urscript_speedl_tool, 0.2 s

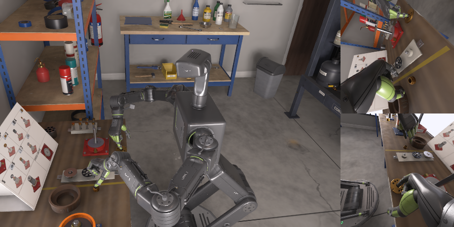R -188 965 1190, 39 92 -2, -39 14 -91, 47, tips 15 5 125, 15 89 125, 6 44 75, -10 40 67, -22 39 60. L -272 929 877, -47 85 -22, 41 0 -91, 24, tips 15 -20 124, 15 -74 126, 7 -43 74, -10 -40 66, -21 -39 59. Base. Camera 992, 3 54 84, 100 -6 0

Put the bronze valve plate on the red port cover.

speedl(in_tool([-0.008, 0.001, 0.025, 0.00, 0.00, 0.00]), a=5) # right
rq_move(130) # right
set_thumb([0.000, 0.000, 0.000]) # right
set_index([0.000, 0.000, 0.000]) # right
set_middle([0.000, 0.000, 0.000]) # right
set_ring([0.000, 0.000, 0.000]) # right
set_little([0.000, 0.000, 0.000]) # right
speedl(in_tool([0.000, 0.000, 0.000, 0.00, 0.00, 0.00]), a=5) # left
rq_move(192) # left
set_thumb([0.000, 0.000, 0.000]) # left
set_index([0.000, 0.000, 0.000]) # left
set_middle([0.000, 0.000, 0.000]) # left
set_ring([0.000, 0.000, 0.000]) # left
set_little([0.000, 0.000, 0.000]) # left
set_base([0.000, 0.000, 0.00])
